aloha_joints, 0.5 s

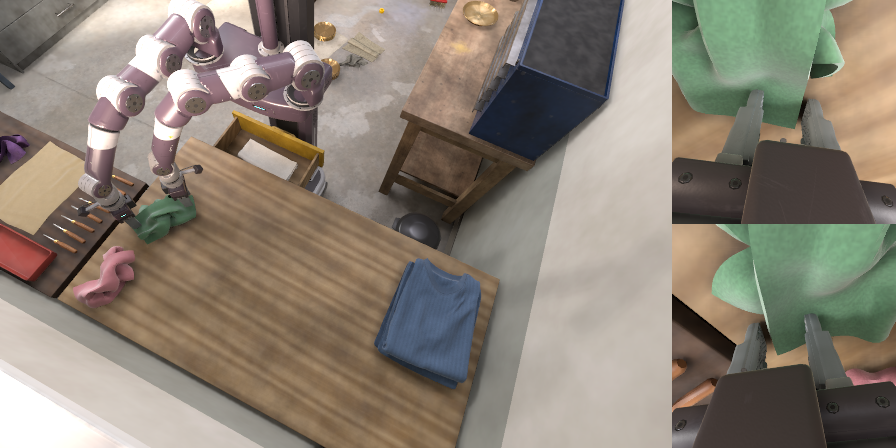R joints 3 96 -15 49 2 43 -159, 632 -214 817, 11 2 -99, 42 91 6, 38. L joints -36 84 -12 76 -6 29 -2, 473 -101 816, 7 1 -100, -68 -73 -5, 37. Torso joints 796. Base. Camera 715 559 1884, -35 -10 -93, -43 90 7
[-0.633, 1.472, -0.217, 1.331, -0.097, 0.509, -0.037, 0.40, 0.052, 1.684, -0.263, 0.862, 0.032, 0.752, -2.784, 0.40, 0.796, 0.000, 0.000, 0.000]

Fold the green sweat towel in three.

[-0.631, 1.489, -0.216, 1.312, -0.095, 0.511, -0.041, 0.40, 0.051, 1.694, -0.263, 0.849, 0.026, 0.757, -2.778, 0.40, 0.796, 0.000, 0.000, 0.000]
